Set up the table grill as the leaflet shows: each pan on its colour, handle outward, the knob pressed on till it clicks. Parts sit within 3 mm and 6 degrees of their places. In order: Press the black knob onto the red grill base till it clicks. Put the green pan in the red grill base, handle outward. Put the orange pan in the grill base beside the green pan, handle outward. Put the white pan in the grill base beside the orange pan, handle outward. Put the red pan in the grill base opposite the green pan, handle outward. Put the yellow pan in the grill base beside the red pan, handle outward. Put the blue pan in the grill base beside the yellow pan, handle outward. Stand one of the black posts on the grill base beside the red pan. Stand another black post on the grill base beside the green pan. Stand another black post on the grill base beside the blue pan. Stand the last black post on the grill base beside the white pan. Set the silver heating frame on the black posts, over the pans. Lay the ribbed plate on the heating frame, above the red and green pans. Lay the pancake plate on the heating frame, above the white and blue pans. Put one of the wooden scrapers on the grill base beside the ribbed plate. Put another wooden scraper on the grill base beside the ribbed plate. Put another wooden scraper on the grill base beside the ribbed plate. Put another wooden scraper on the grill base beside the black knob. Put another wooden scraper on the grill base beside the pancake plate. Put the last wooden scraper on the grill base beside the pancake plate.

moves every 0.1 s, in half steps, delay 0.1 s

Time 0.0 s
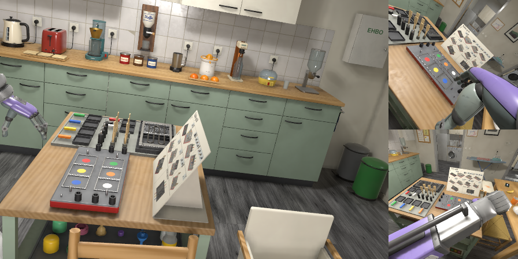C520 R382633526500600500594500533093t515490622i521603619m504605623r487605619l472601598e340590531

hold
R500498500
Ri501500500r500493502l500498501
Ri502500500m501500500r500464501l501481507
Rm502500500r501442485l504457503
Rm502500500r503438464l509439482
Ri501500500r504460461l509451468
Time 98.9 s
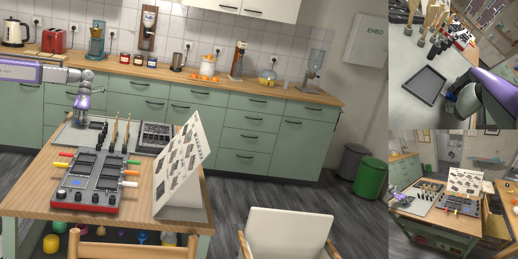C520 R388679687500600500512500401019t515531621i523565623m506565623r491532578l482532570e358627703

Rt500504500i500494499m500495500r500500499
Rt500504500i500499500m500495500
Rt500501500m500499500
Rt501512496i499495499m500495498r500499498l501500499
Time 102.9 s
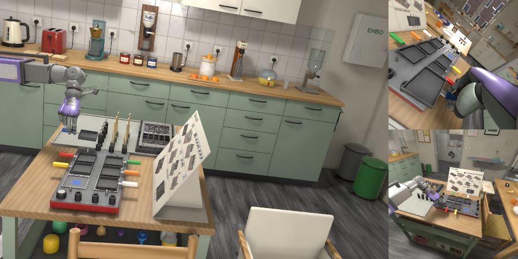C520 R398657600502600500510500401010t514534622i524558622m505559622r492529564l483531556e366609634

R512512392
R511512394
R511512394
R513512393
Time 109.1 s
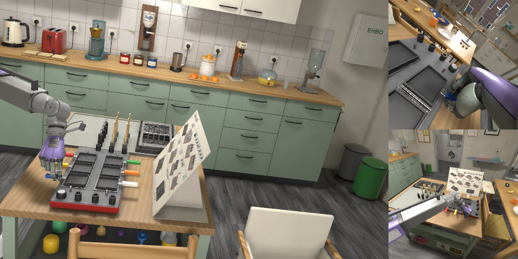C520 R406673536506600502515501401013t516532622i523561622m506560623r492529565l483531556e374622576

Rt500500499i499501500m500501499
Rt500496500i500508501m500505500r500500501l500500501
Rt500492500i501509500m500509500r500500503l500500502
Rt500493500i501507500r499501509l500500505
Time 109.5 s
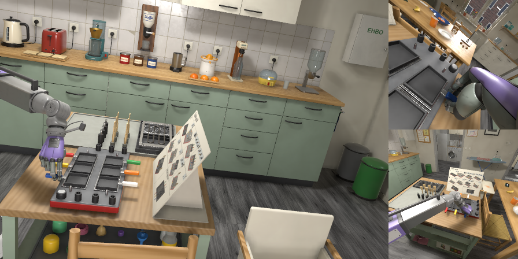C520 R406673537506600502515501401017t516531622i522563623m506562622r492529565l483531556e374623576

Rt500497500i501502499m500504500l500500508
Ri501500500r499502508l500500510
Rr500502506l499501509
Rr500501503
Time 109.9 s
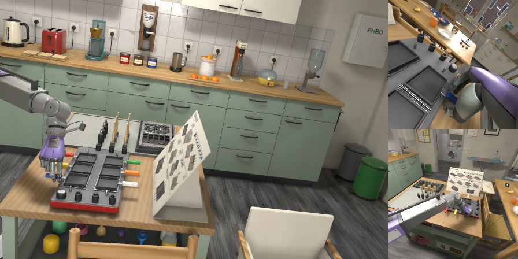C520 R406673537506600502515501401029t515525622i523569623m506569622r491530574l483531564e374623576

Rr500501502
R500496500l500501502
R500494500
R498484504t500498500i500503500m501503500
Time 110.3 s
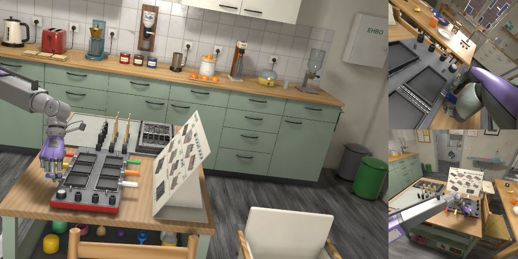C520 R407672536506600502515501401029t515525622i524569623m506569622r491531578l482532570e374622576

R499468508
R504462531500494500500i500502500
R510468566501484502500
R512476593500478503500
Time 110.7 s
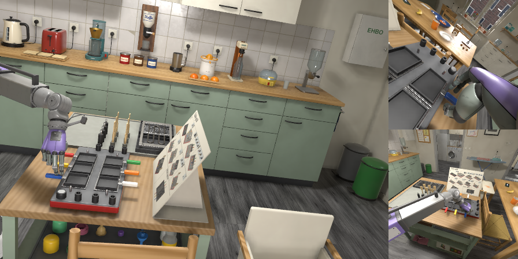C520 R407667541506600502518501402034t515523622i524572623m507572622r491532579l482532570e374618578

R514480607498474501500
R515484612498474501500
R517486613500474503500
R518488612501474502500
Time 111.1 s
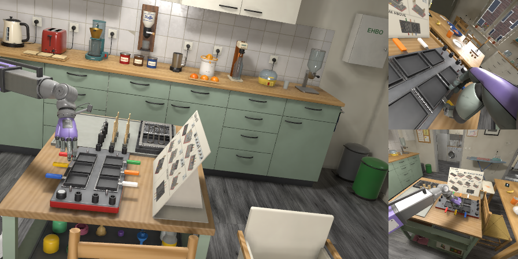C520 R410663564504600501536500407034t515523622i524572623m507572622r491532579l482532570e372615595

R515488612501474502500
R515488612500474503500
R517488613500472503500
R517490610501474502500
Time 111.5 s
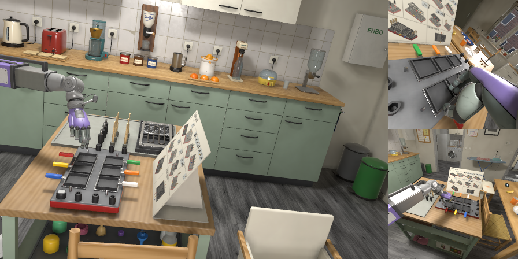C520 R414660588502600501553500415034t515523622i524572623m507572622r491532579l482532570e371612614

R517490610500474500500
R515490612500474500500
R515492612501474502500
R515494609500474503500
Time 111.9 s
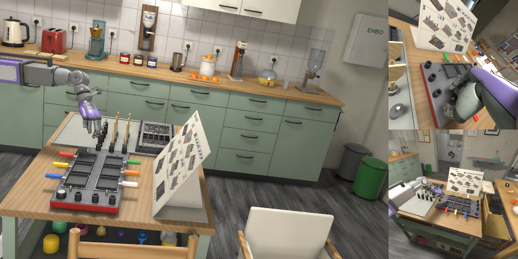C520 R417659612501600500569500427034t515523622i524572623m507572622r491532579l482532570e370611631

R517498607498474501500
R513506587500478500500
R508518554503486500500
R504518523
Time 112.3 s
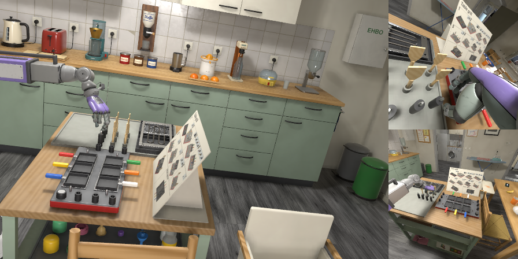C520 R420659632500600499580500440034t515523622i524572623m507572622r491532579l482532570e371611646

hold
R498500501500500500500
hold
R499500498
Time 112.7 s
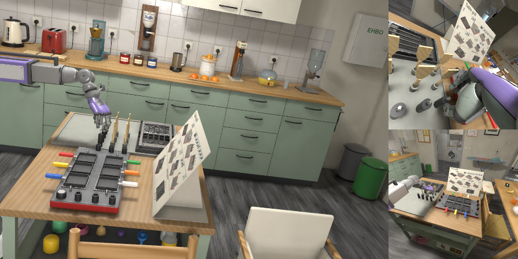C520 R421661634500600500581500441034t515523622i524572623m507572622r491532579l482532570e371613648

hold
hold
R499500496
hold
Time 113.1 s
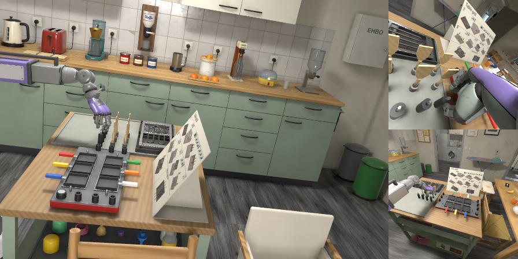C520 R421662634500600500581500441034t515523622i524572623m507572622r491532579l482532570e371613648

hold
hold
R499516498
R499534498500498497500t500501500i500499500m500499500
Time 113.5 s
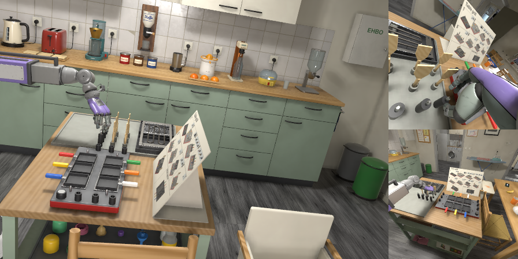C520 R421662634500600500581500441034t515523622i524572623m507572622r491532579l482532570e371613648

R499544498
R497542500500500500500
R497526500
R499512498
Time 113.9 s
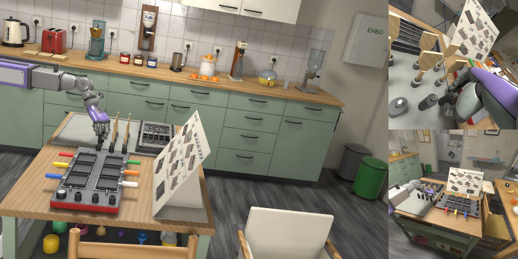C520 R421671634500600500581500441032t515524622i524571623m507571622r491532579l482532570e371620648

hold
hold
Rt499501500i500497500m500499500
Rt500504500i500494500m500496500
Ri500494500
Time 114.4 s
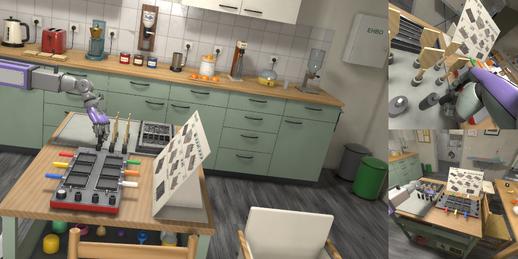C520 R421672633500600500581500441031t515524622i524571623m507571622r491532579l482532570e371622647

Rt500504500i500494499m500496500
Rt500504500i500494499m500496500
Rt500504500i500495499m500496500
Rt500504500i500498500m500496500
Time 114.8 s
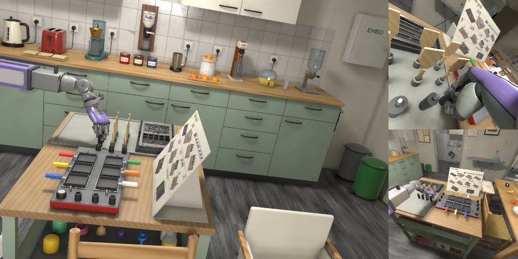C520 R421672633500600500581500441020t515529622i524563622m507566622r491532579l482532570e371622647

Rt500499500i500503500m500496500
Rm500496501
Rt500502499i500501500m499500500
Rt501512497i499495500m499498499r500499497l501500499
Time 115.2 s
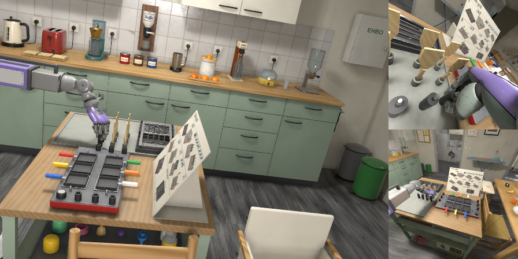C520 R421672633500600500581500441019t515529622i524564623m507562623r491532579l482532570e371622647

Rt501517495i499493499m499496497r500499496l501499496
Rt501511497i499495499l502499496
Rt501511496i499494498m500493497r500499496l502499496
Rt501513495i499492498m500492496r500499496l501499496
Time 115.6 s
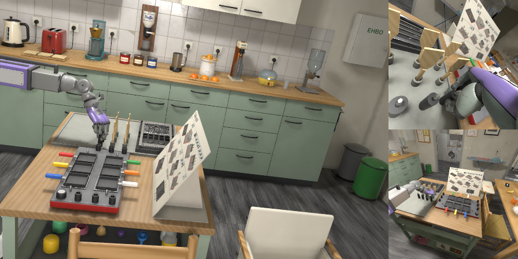C520 R421672633500600500581500441015t515533621i524563623m506563623r491531576l483532567e371622647

Rt501515495m500491497r500499496l501499496
Rr500499496l501499496
Rt501516494i498492498m500491497r500499496l501500496
Rm500491496r500499496
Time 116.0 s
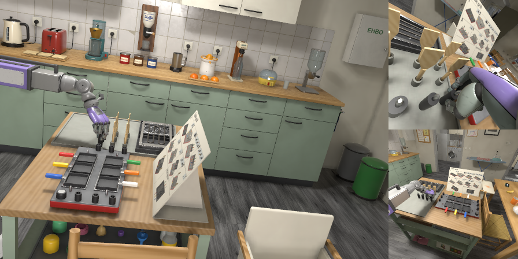C520 R421672633500600500581500441014t515533621i524562623m506562623r492530572l484530562e371622647

R498498501i498491498r500499496l500500498
R498496501t502517494r500499496l500500498
Rr500500496
Rt502518493m499490496r500500496l500501499
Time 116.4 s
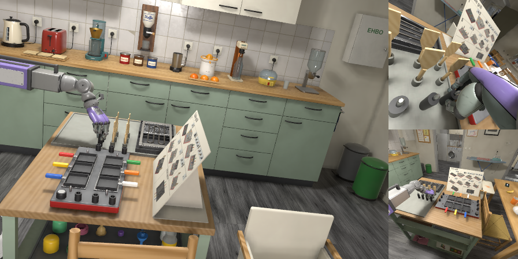C520 R421672634500600500581500441014t515533621i524562623m506562622r492528568l484530558e371622648

hold
Rt502519492i498490497r500500497
R499488498t502520492m500490495
R499468498
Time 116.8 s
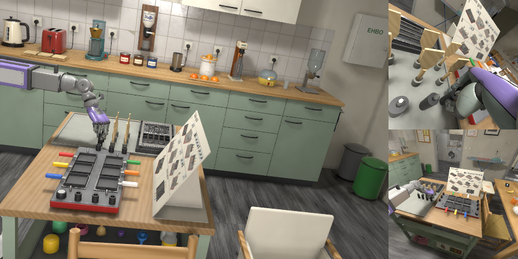C520 R421672634500600500581500441014t515533622i523562623m505562622r492528565l483531557e371621648

R496448490500498500500i499489497m500489495
R496428474500496500500t502521491
R493430450500494500500
R489446427500490500500
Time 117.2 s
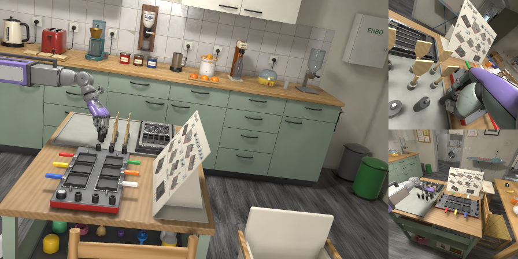C520 R420662631500600500582500443014t515533621i524562623m506562622r492528565l483531556e370613645

R488468407500488500500
R488488401500486500500
R488500404500486500500
R486508408500488500500
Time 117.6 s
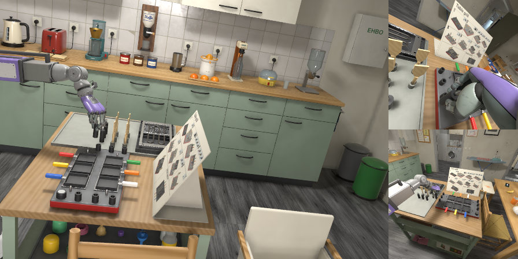C520 R418654613500600500587500450013t515533621i524562623m506562622r492528565l483531556e368607629

R489514427500490500500
R494522457
R497520481499498498500
hold
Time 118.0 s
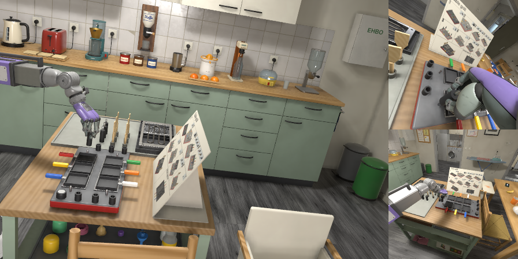C520 R417657598500600500590500456013t515533621i524562623m506562622r492528565l483531556e366609614

R497500500
hold
hold
R497500500
R493504498499500496500
